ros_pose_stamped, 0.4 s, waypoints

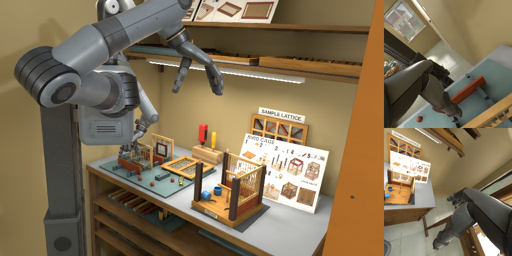R 301 -240 1441, 0 0 -100, 100 0 0, 96, tips 17 -13 122, 29 106 123, 6 107 125, -18 107 121. L 128 524 948, -6 -3 -100, 81 58 -7, 62, tips 17 7 123, 28 -99 126, 6 -43 75, -13 -40 66. Camera 94 -1092 1588, 22 93 -29, 98 -21 6
right_pose: {position: {x: 0.3007, y: -0.2404, z: 1.4408}, orientation: {x: 0.707, y: 0.707, z: 0.000, w: 0.000}}
right_gripper: {position: 0.0960}
right_thumb: {thumb_x: 0.0169, thumb_y: -0.0127, thumb_z: 0.1219}
right_index: {index_x: 0.0291, index_y: 0.1060, index_z: 0.1235}
right_middle: {middle_x: 0.0056, middle_y: 0.1070, middle_z: 0.1246}
right_ring: {ring_x: -0.0180, ring_y: 0.1068, ring_z: 0.1211}
left_pose: {position: {x: 0.1276, y: 0.5242, z: 0.9478}, orientation: {x: -0.455, y: -0.890, z: 0.028, w: 0.019}}
left_gripper: {position: 0.0620}
left_thumb: {thumb_x: 0.0170, thumb_y: 0.0073, thumb_z: 0.1231}
left_index: {index_x: 0.0283, index_y: -0.0989, index_z: 0.1257}
left_middle: {middle_x: 0.0056, middle_y: -0.0435, middle_z: 0.0747}
left_ring: {ring_x: -0.0131, ring_y: -0.0397, ring_z: 0.0664}

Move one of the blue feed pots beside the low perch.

right_pose: {position: {x: 0.3009, y: -0.2413, z: 1.4405}, orientation: {x: 0.707, y: 0.707, z: 0.000, w: 0.000}}
right_thumb: {thumb_x: 0.0168, thumb_y: -0.0127, thumb_z: 0.1219}
right_index: {index_x: 0.0291, index_y: 0.1059, index_z: 0.1235}
left_pose: {position: {x: 0.1615, y: 0.5068, z: 1.0195}, orientation: {x: -0.397, y: -0.917, z: 0.021, w: 0.005}}
left_gripper: {position: 0.0352}
left_thumb: {thumb_x: 0.0170, thumb_y: -0.0130, thumb_z: 0.1238}
left_index: {index_x: 0.0267, index_y: -0.0832, index_z: 0.1251}
left_middle: {middle_x: 0.0056, middle_y: -0.0435, middle_z: 0.0746}
left_ring: {ring_x: -0.0128, ring_y: -0.0391, ring_z: 0.0660}
